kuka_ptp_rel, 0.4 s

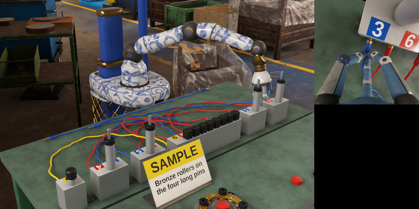R joints -33 60 -8 46 -1 60 133, 673 312 56, 27 0 -96, -21 -98 -6, 0, tips 0 -10 147, 6 4 148, -3 5 144. Torso joints 506. Base. Camera 1648 -1076 764, -72 56 -40, 61 79 -1

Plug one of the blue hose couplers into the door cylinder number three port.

PTP_REL {A1 0.55, A2 1.30, A3 0.08, A4 -3.01, A5 0.16, A6 1.65, A7 -0.46}
GRIP(64.1)
